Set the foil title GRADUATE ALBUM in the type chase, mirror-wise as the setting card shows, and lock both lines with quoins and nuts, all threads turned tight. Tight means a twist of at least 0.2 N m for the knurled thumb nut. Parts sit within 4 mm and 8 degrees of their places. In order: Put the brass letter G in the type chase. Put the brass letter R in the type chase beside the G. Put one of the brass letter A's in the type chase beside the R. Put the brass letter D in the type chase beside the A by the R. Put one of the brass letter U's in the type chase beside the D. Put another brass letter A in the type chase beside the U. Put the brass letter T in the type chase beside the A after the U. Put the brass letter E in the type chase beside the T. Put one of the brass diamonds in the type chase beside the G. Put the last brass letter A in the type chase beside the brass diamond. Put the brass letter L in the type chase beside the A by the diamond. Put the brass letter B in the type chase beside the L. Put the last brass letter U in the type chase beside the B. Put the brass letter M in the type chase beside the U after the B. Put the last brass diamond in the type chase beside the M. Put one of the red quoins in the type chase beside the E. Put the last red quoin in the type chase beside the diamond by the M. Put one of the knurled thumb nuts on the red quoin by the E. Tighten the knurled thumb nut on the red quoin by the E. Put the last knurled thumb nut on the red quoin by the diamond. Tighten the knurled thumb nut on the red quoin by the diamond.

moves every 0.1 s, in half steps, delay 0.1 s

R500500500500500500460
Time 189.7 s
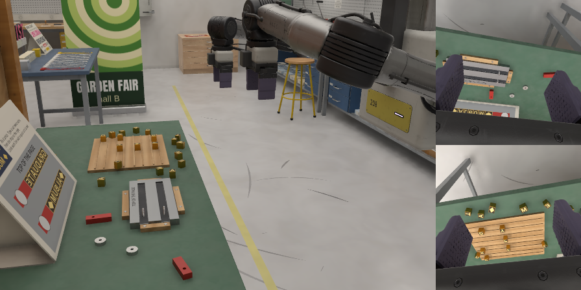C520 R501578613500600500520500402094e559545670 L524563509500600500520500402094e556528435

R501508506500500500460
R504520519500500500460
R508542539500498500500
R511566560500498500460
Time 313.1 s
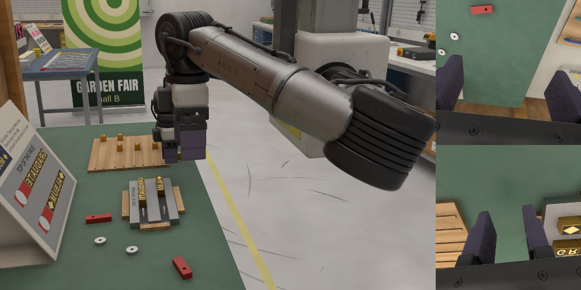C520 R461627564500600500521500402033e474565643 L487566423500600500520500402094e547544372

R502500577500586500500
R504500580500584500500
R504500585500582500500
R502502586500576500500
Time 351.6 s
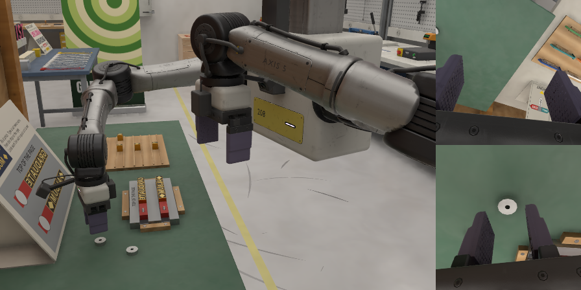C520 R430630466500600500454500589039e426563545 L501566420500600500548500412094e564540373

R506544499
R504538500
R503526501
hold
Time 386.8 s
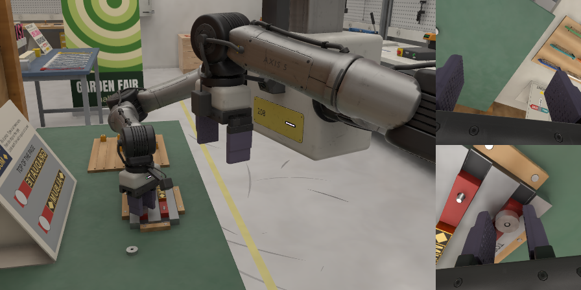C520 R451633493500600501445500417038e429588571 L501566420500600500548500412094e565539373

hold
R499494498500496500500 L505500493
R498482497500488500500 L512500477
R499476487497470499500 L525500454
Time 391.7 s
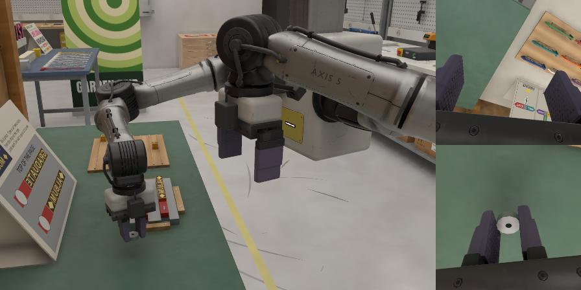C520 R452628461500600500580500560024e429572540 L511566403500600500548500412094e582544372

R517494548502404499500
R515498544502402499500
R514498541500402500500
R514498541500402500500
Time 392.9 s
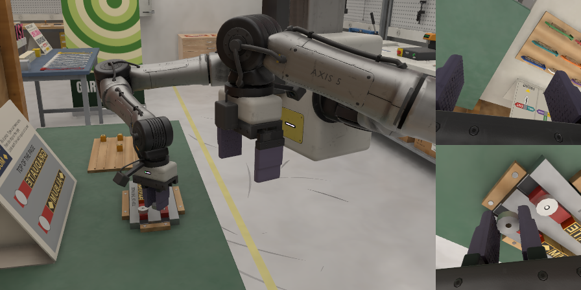C520 R462627488500600500408500539024e424564558 L511566403500600500548500412094e582544372

R511512533502442499500e497496523
R506514519500464500500
R502508508500484500500
hold
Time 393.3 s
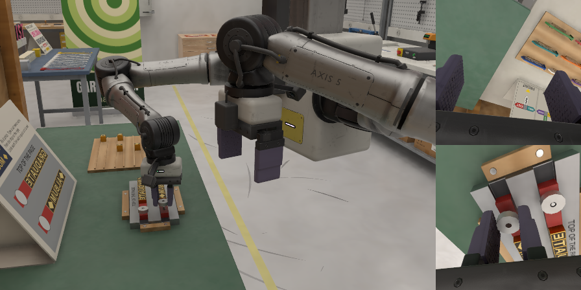C520 R465629495500600500400500495024e424563562 L511566403500600500548500412094e582544372

hold
R500504500
R500508500499500498500
R500508500
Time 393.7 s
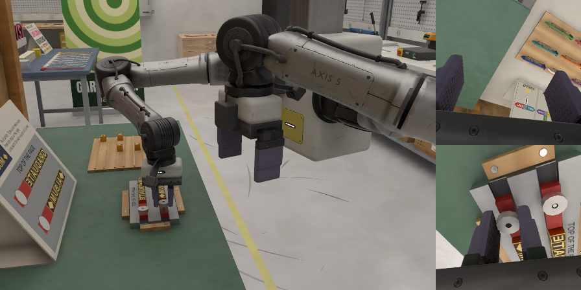C520 R465630495500600500400500493024e424563563 L511566403500600500548500412094e582544372

R500506500
R500506500
R500506500
R500506500
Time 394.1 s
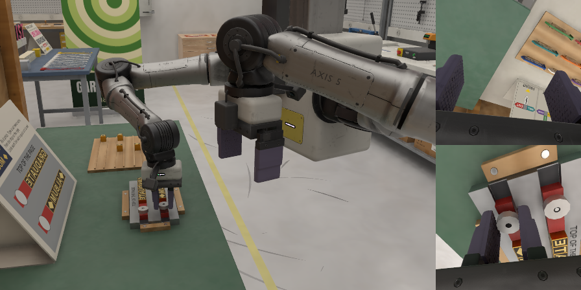C520 R465632495501600500400501493024e424564563 L511566403500600500548500412094e582544372

R500504500
hold
hold
R500502500500548500500
R500502500500596500500
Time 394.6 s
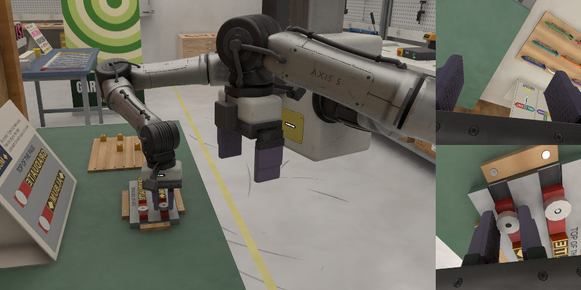C520 R465632495501600500400501506024e424565563 L511566403500600500548500412094e582544372

R500502500500616500500
R500502500502618499500
R502504499502618499500
R502504499500616500500
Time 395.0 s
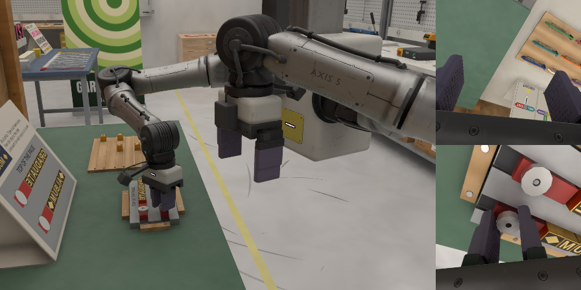C520 R464632495501600500432500573024e424570565 L510566403500600500548500412094e582544372

R502504499500616500500
R502504499502618499500e505522504
R502504499502618499500
R503504498500616500500
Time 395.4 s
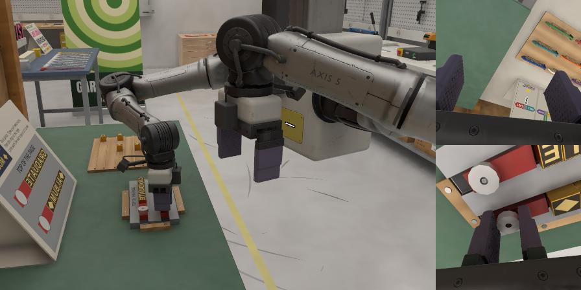C520 R464632495501600500512500599024e425575566 L510566403500600500548500412094e582544372

R503504498500618500500
R503504496500618500500
R503504496500618500500
R503504496500616500500e506524506
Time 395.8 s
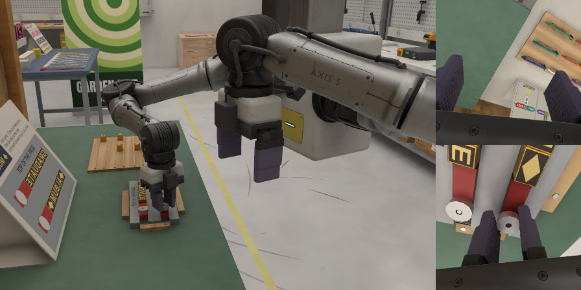C520 R464632496500600500584500554024e427581568 L510566403500600500548500412094e582544372

R501504497499616498500
R501504497499618498500
R501504497500618500500
R500504496500618500500
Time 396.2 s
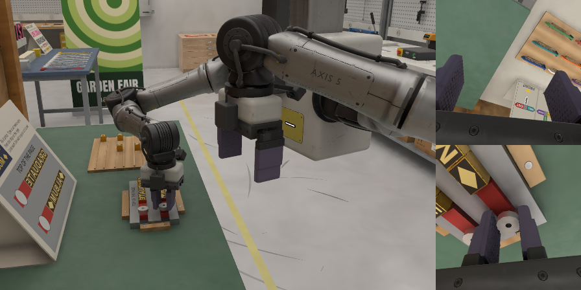C520 R465632496500600500596500471024e429587569 L511566403500600500548500412094e582544372

R500504496500616500500
R500504496500616500500e511528503
R498504497500618500500
R499504498500618500500
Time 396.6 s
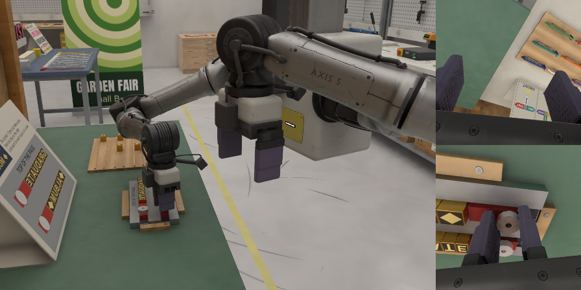C520 R465632495501600500539500408024e431593569 L511566403500600500548500412094e582544372

R499504498500616500500
R499504498500608500500
R499504498500570500500
hold
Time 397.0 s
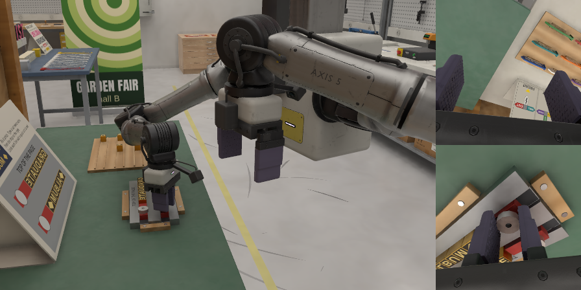C520 R465632495501600500461500408024e435601570 L511566403500600500548500412094e582544372

hold
hold
R500500500
hold
hold
hold
R500500500500500500510
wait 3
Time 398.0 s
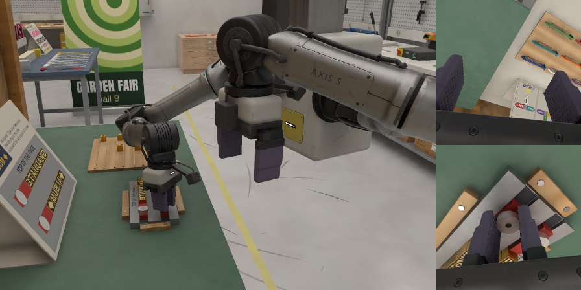C520 R465632495501600500457500410024e435602570 L511566403500600500548500412094e582544372

hold
hold
R499500498500482500500e487478498
R499502498500438500500e477456497
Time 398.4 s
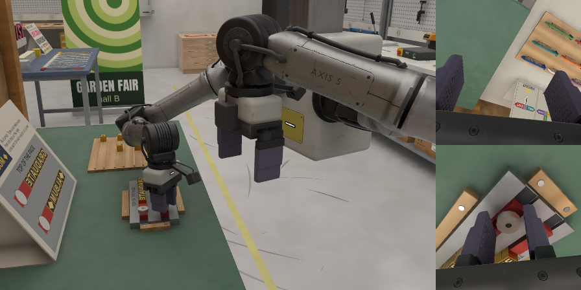C520 R465632495501600500458500409034e435602570 L511566403500600500548500412094e582544372

R498502501500400500500
R498500501500386500500
R500500500500384500500e485466497
R500500500500382500500
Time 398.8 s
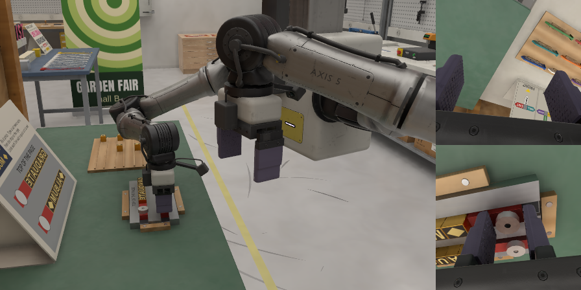C520 R465633495500600500529500404034e431594569 L511566403500600500548500412094e582544372

R500500500500384500500
R500500500499384498500
R500500500499384498500e490468494
R500498500500384500500
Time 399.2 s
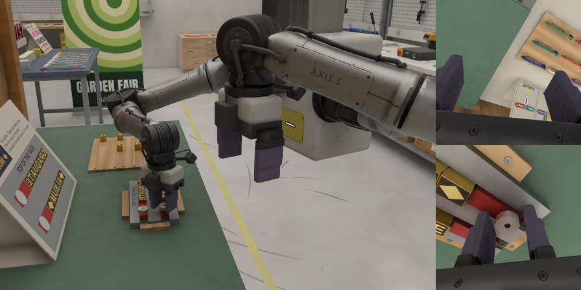C520 R465633495501600500592499461034e429587569 L511566403500600500548500412094e582544372

R500498500498384501500e495484498
R500500500500384500500
R500500500500384500500
R500500500500382500500
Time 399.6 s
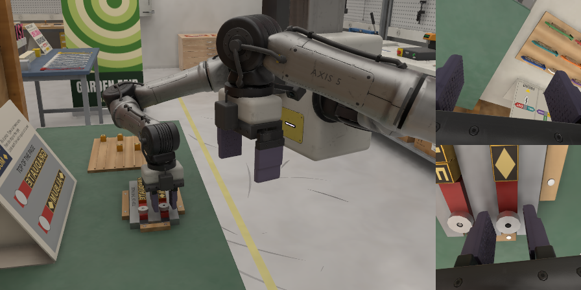C520 R465633495500600500589499545034e427582568 L511566403500600500548500412094e582544372

R500500500500384500500
R500500500500384500500
R500500500499384498500
R500498500499382498500e493466492
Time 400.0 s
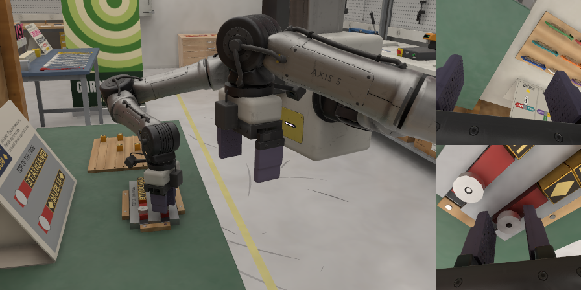C520 R465633495500600500523500597034e426577566 L511566403500600500548500412094e582544372

R500498500498382501500
R500500500498384501500
R500500500500384500500
R500498500500382500500
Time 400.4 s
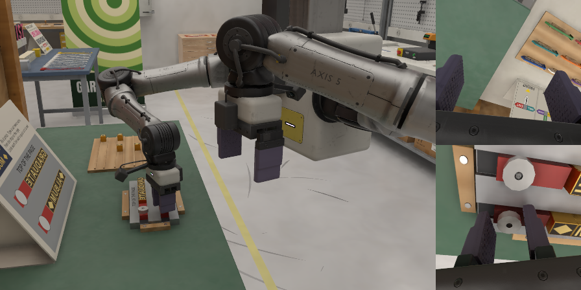C520 R465633495500600500440500580034e425571565 L511566403500600500548500412094e582544372

R500500500500384500500
R500500500499384498500e497466490
R500500500499402498500
R500498500500446500500e498476492
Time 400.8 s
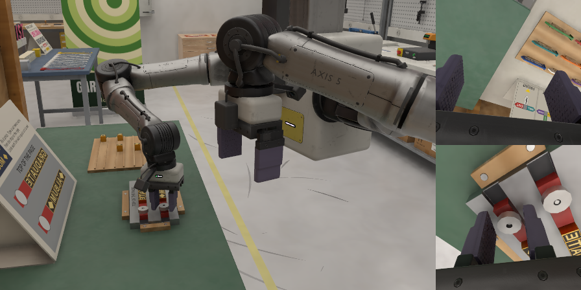C520 R465632495501600500400501500034e424563562 L511566403500600500548500412094e582544372

R500500500
hold
hold
R500500500500500500481
hold
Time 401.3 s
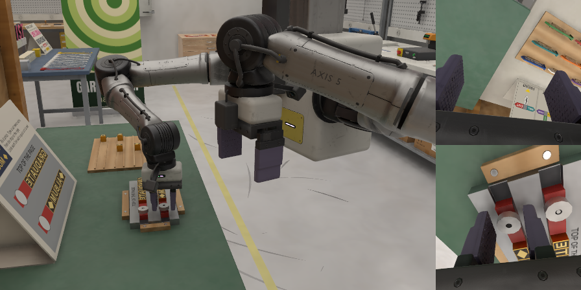C520 R465632495501600500400501493034e424562562 L511566403500600500548500412094e582544372

hold
hold
hold
hold
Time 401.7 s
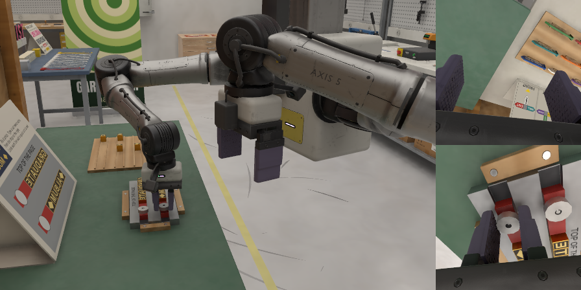C520 R465632495501600500400501493025e424562562 L510566403500600500548500412094e582544372

R500500500500518500500
R500500500500562500500
R500500500500600500500
R500500500500616500500
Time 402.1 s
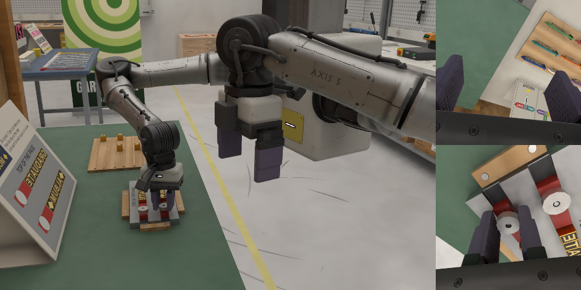C520 R465632495501600500403501523024e424563562 L511566403500600500548500412094e582544372

R500500500500616500500
R502500499500616500500
R502500499500616500500
R502500499502616499500e503520505
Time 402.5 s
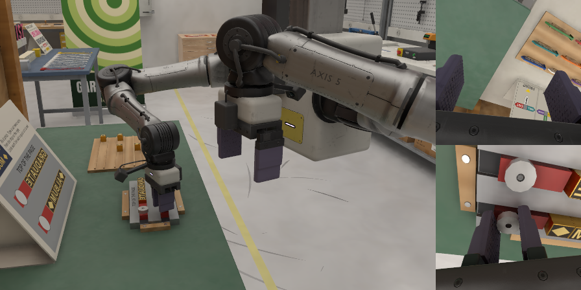C520 R464632495500600500455500589024e424569564 L510566403500600500548500412094e582544372

R502500499502616499500
R502500499500618500500
R503500498500618500500
R503500498502616499500
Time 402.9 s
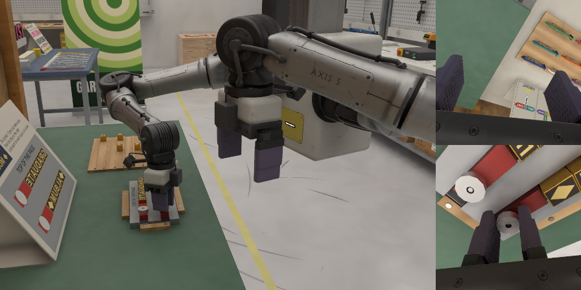C520 R464632495500600500540500592024e425574566 L510566403500600500548500412094e582544372

R503500496502616499500e504520503
R503500496500616500500
R503500496500616500500
R501500497499616498500
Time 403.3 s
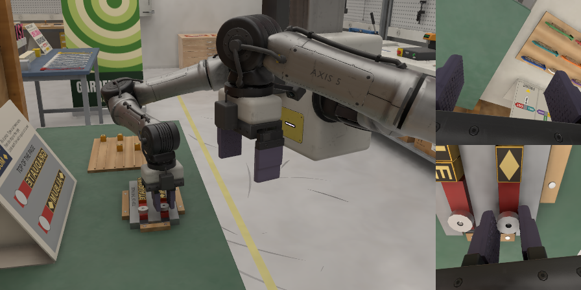C520 R465632496500600501596500529024e426579567 L510566403500600500548500412094e582544372

R501502497500616500500
R500502496500616500500
R500502496500618500500e507526505
R500502496500616500500
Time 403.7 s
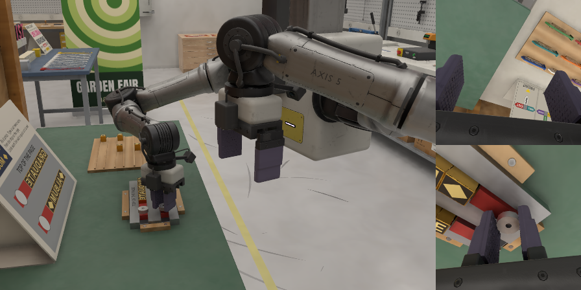C520 R465633496501600501583500445024e428586569 L511566403500600500548500412094e582544372

R498502497500616500500
R498502497500616500500
R499502498501616502500
R499502498501618502500e513528502
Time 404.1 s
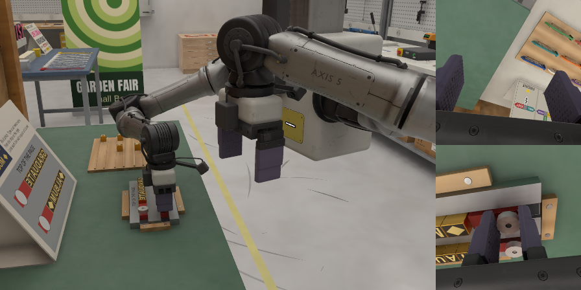C520 R465633495501600500512500401024e431592569 L511566403500600500548500412094e582544372

R499502498500600500500
R499502498500554500500
hold
hold
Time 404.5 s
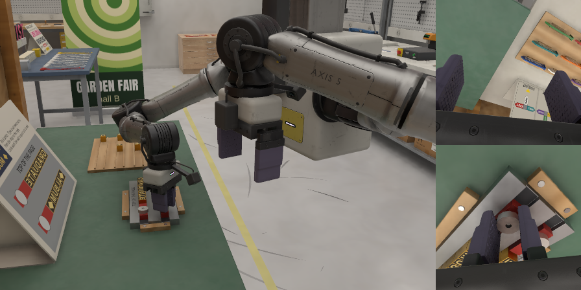C520 R465633495501600500457500410024e433597570 L511566403500600500548500412094e582544372

R499502498500500500510
hold
hold
hold
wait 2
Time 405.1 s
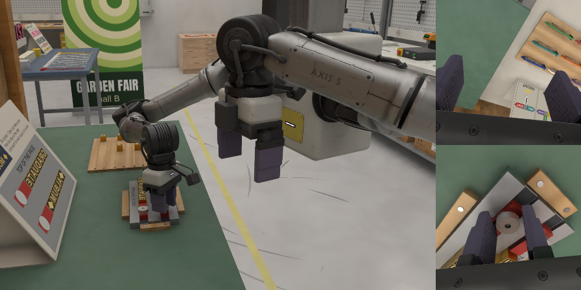C520 R465633495501600500456500410035e433597570 L511566403500600500548500412094e582544372

R499500503500496500500
R498498501500460500500
R500498500500414500500
R500500500500390500500
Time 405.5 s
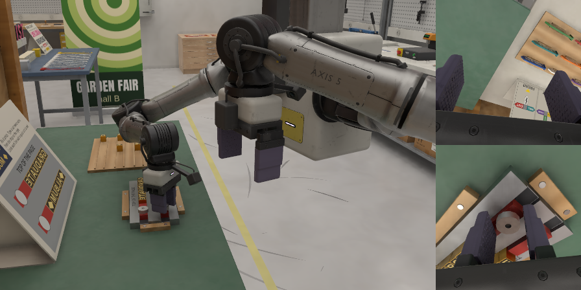C520 R465633495501600500467500405034e433597570 L511566403500600500548500412094e582544372

R500500500498384501500e485466497
R500500500499384498500
R500500500500384500500
R500500500500384500500
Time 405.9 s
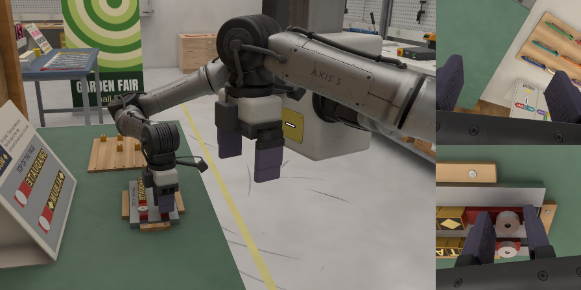C520 R465633495501600500549500413034e430590569 L511566403500600500548500412094e582544372

R500500500500382500500
R500500500500384500500e488466495
R500500500499384498500
R500498500499384498500
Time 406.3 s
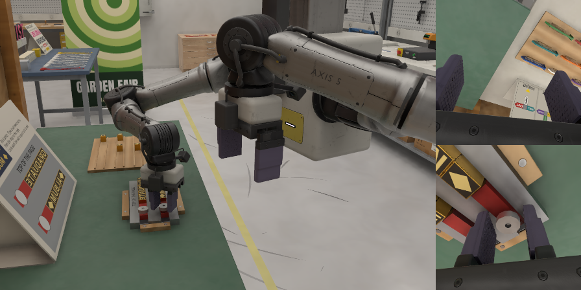C520 R465633495500600500598500482034e428584568 L511566403500600500548500412094e582544372

R500500500500382500500
R500500500498384501500
R499500498498384501500e493470492
R500498500500384500500
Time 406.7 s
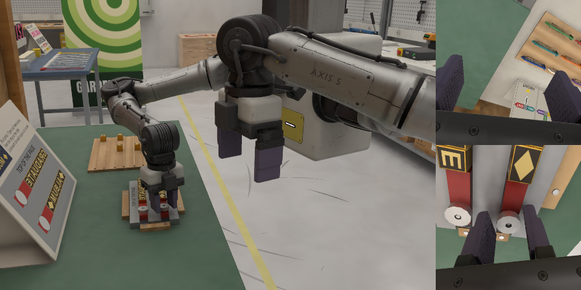C520 R465633495501600500570500571034e426576567 L511566403500600500548500412094e582544372

R500498500500384500500
R500500500500384500500
R500500500500384500500
R500500500500384500500
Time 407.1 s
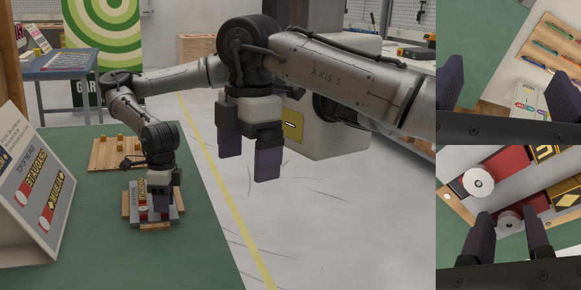C520 R465633495500600500501500600034e425572565 L511566403500600500548500412094e582544372

R500500500499384498500e496472493
R500500500499382498500
R498500501498382501500
R500500500498384501500
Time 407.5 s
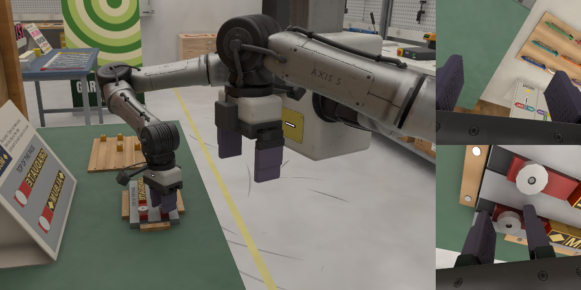C520 R465633495501600500424501565034e424567564 L511566403500600500548500412094e582544372

R500500500500388500500
R500498500500422500500
R500500500500468500500
R500500500
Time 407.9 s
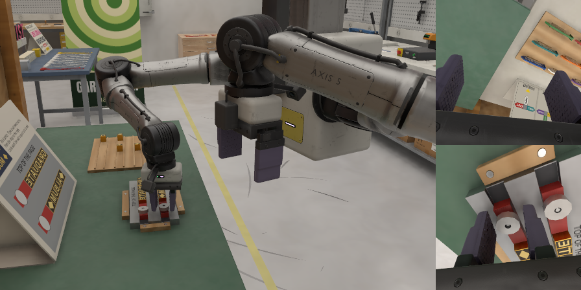C520 R465633495500600500400500493034e424563562 L511566403500600500548500412094e582544372

hold
R500500500500502500480
hold
hold
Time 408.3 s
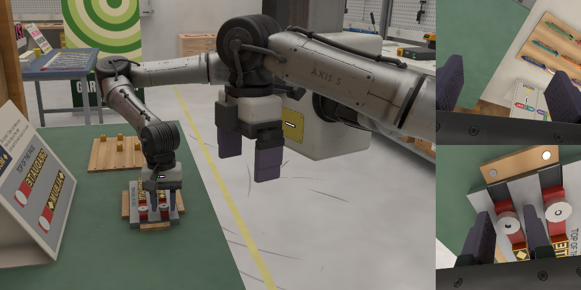C520 R465633495500600500400500493034e424563562 L511566403500600500548500412094e582544372

hold
hold
hold
R498500501500502500500
R498500501500538500500
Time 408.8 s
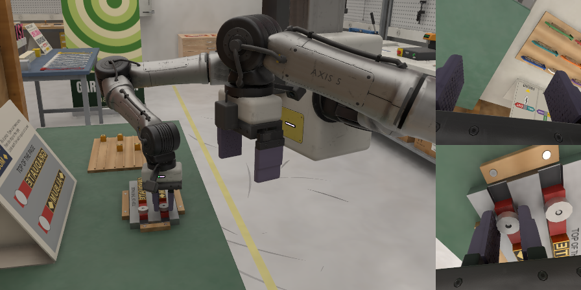C520 R465633495500600500400500493024e424563562 L511566403500600500548500412094e582544372

R498500501500586500500e502512503
R500500500500610500500
R500500500500614500500
R500500500500616500500
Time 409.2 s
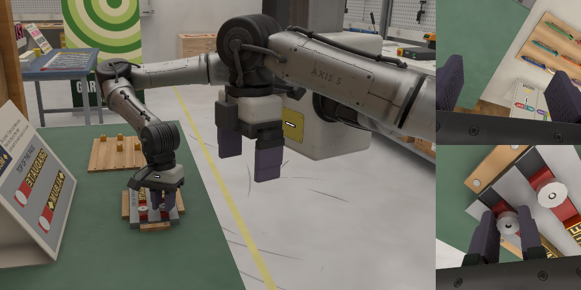C520 R465633495500600500410500543024e424565563 L511566403500600500548500412094e582544372

R500500500502616499500
R500500500502618499500
R500500500500618500500e503518505
R500500500500616500500
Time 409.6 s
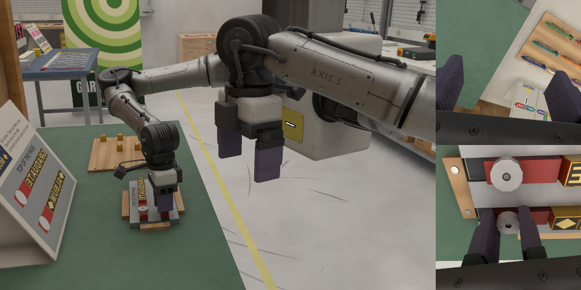C520 R464633495501600500475500597024e425571565 L511566403500600500548500412094e582544372

R500500500500616500500
R500500500502616499500
R499500498502616499500
R499500498502616499500
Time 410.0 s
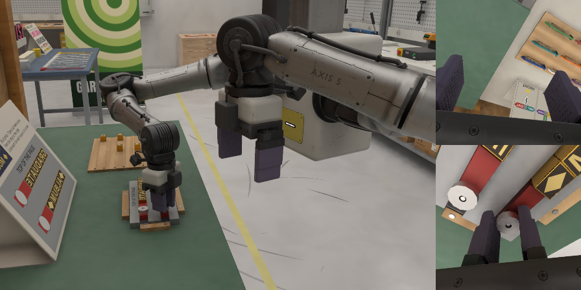C520 R464633495501600500558500581024e426576567 L511566403500600500548500412094e582544372

R499500498500618500500
R499500498500616500500e506522503
R499500498500616500500
R499500498500616500500
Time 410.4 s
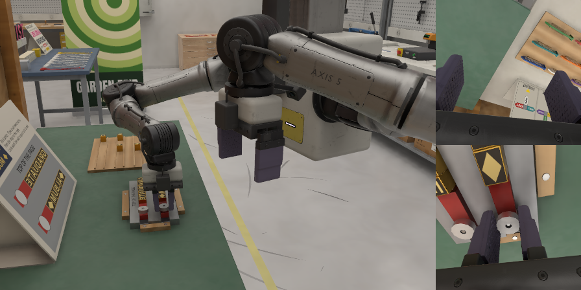C520 R465633495500600500600500507024e427582568 L511566403500600500548500412094e582544372

R499500498500616500500
R499500498500616500500
R499500498502616499500e509526504
R499500498502618499500
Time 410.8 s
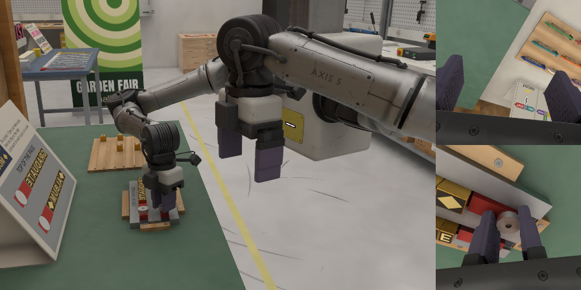C520 R465633495500600500570500429024e429589569 L511566403500600500548500412094e582544372

R497500499500618500500
R497500499501616502500
R497500499501614502500e513526502
R497500499500578500500
